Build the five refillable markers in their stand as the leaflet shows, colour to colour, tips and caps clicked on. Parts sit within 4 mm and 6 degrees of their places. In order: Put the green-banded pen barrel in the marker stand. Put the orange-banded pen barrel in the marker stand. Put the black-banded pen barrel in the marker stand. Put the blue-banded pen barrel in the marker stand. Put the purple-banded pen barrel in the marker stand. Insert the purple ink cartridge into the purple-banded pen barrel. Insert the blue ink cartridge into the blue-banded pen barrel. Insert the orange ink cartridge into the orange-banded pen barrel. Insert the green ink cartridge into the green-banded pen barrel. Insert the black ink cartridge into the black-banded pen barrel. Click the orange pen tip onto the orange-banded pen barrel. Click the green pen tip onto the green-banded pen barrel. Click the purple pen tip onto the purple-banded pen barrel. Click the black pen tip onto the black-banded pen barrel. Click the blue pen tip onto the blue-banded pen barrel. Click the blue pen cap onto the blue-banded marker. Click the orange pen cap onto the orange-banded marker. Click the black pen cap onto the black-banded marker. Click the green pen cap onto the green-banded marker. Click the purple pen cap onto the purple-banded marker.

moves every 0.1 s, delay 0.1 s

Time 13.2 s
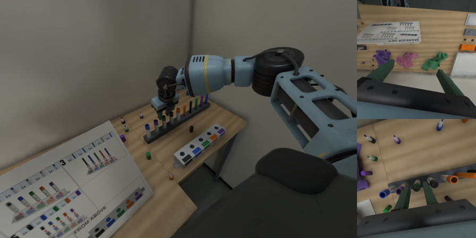C542 R483609370483597520576500565033e562536333 L374512256500600500415500448110e396484187 E469542

R500511500
hold
R499500500
hold
R500500500500500500467
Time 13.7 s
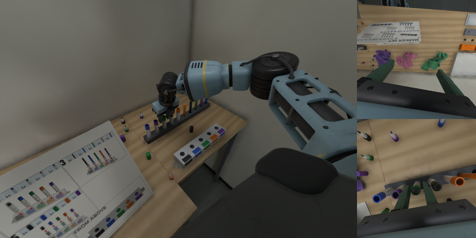C542 R482613370483597520576500565033e561539334 L374512256500600500415500448110e396484187 E469542

hold
hold
hold
R500498500
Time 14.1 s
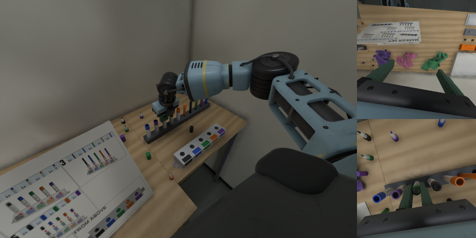C542 R483613370483597520576500565019e561539334 L374512256500600500415500448110e396484187 E469542

R500488500
R501476499
R505463497
R512457494
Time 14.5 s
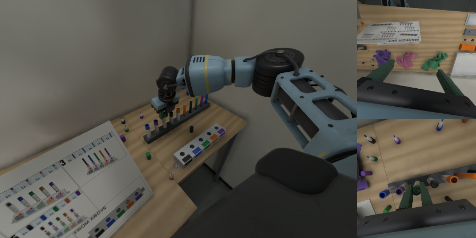C542 R483603370483596520576500565019e564535333 L374512256500600500415500448110e396484187 E469542

R526463487e530480495
R538477481e543485491
R546492477e550494489
R548503476
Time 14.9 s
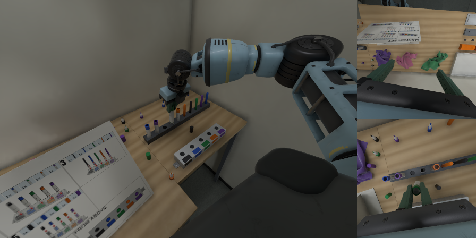C542 R498592363483596520576500565019e580528330 L374512256500600500415500448110e396484187 E469542

R549508475
R548509475
R546513476
R541516479
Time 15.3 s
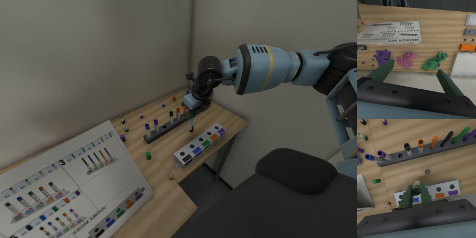C542 R518596352483596520576500565019e601533322 L375512256500600500415500448110e396484187 E469542

R528518486
R515518493e513506492
R505512497
R501504499
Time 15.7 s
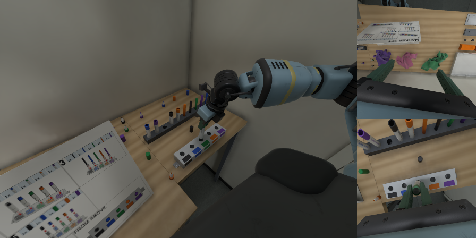C542 R526603348483597520576500565019e609537318 L375512256500600500415500448110e396484187 E469542

hold
hold
R500504500
R500508501
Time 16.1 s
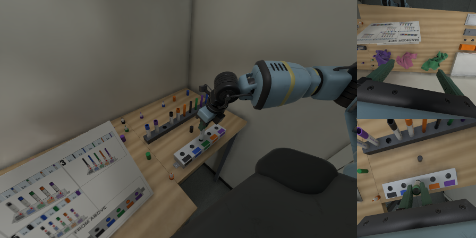C542 R526603348483597520576500565019e609537318 L374513256500600500415500448110e395484187 E469542

R500512501
R500515501
R500519500
R500520500
